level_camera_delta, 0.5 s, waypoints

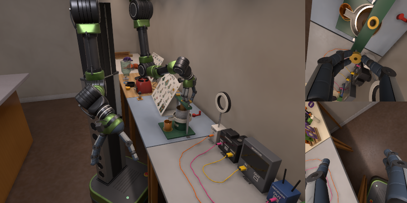R -133 454 500, 12 86 -50, -98 19 10, 126, tips 0 -75 146, 12 74 147, -12 74 147. L 222 487 1042, 6 100 -7, 78 0 63, 20, tips 0 20 145, 12 -17 146, -12 -18 147. Base. Camera 745, 0 43 90, 100 0 0

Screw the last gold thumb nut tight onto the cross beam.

R500500500 L500518500500500500486t500484494i500512495m500515495 B500500500
